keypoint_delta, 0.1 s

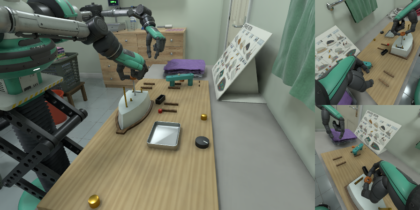R -96 229 616, -10 94 32, 95 0 30, 10, tips 18 29 107, 18 63 108, 6 45 64, -10 42 58, -22 41 52. L -31 208 871, -17 97 -20, -74 1 67, 12, tips 15 -28 125, 16 -65 125, 7 -44 74, -10 -40 66, -21 -39 59. Base. Camera 364, -2 48 88, 100 4 0

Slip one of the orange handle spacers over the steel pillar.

R499504500510499502492499496t500502499i501495498m500500500r500500500l500500500 L500500500503500497497500503t501500500i500500500m500500500r500500500l500500500 B500500500
